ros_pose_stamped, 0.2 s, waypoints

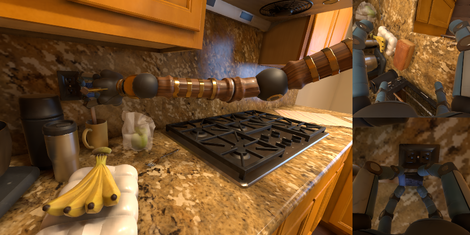R 698 -1052 240, 43 -89 -14, -59 -40 70, 49, tips 0 -35 178, 34 -1 178, -1 34 178, -35 0 178. L 684 -178 255, -14 -68 -72, -79 52 -33, 195, tips 0 110 179, 110 0 179, 0 -110 179, -110 0 179. Camera 780 -347 333, -56 -78 -29, -82 57 5
right_pose: {position: {x: 0.6981, y: -1.0522, z: 0.2396}, orientation: {x: 0.745, y: -0.126, z: 0.381, w: 0.533}}
right_gripper: {position: 0.0493}
right_thumb: {thumb_x: 0.0000, thumb_y: -0.0348, thumb_z: 0.1779}
right_index: {index_x: 0.0336, index_y: -0.0010, index_z: 0.1777}
right_middle: {middle_x: -0.0013, middle_y: 0.0340, middle_z: 0.1778}
right_ring: {ring_x: -0.0352, ring_y: -0.0005, ring_z: 0.1779}
left_pose: {position: {x: 0.6843, y: -0.1783, z: 0.2547}, orientation: {x: 0.386, y: -0.843, z: 0.301, w: 0.223}}
left_gripper: {position: 0.1954}
left_thumb: {thumb_x: 0.0000, thumb_y: 0.1098, thumb_z: 0.1788}
left_index: {index_x: 0.1097, index_y: 0.0000, index_z: 0.1789}
left_middle: {middle_x: 0.0000, middle_y: -0.1097, middle_z: 0.1788}
left_ring: {ring_x: -0.1098, ring_y: 0.0000, ring_z: 0.1788}

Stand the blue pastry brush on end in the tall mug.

right_pose: {position: {x: 0.6986, y: -1.0526, z: 0.2081}, orientation: {x: 0.746, y: -0.126, z: 0.381, w: 0.532}}
right_gripper: {position: 0.0337}
right_thumb: {thumb_x: -0.0010, thumb_y: -0.0186, thumb_z: 0.1700}
right_index: {index_x: 0.0135, index_y: 0.0070, index_z: 0.1677}
right_middle: {middle_x: 0.0072, middle_y: 0.0121, middle_z: 0.1673}
right_ring: {ring_x: -0.0122, ring_y: -0.0101, ring_z: 0.1669}
left_pose: {position: {x: 0.6845, y: -0.1785, z: 0.2544}, orientation: {x: 0.386, y: -0.843, z: 0.301, w: 0.223}}
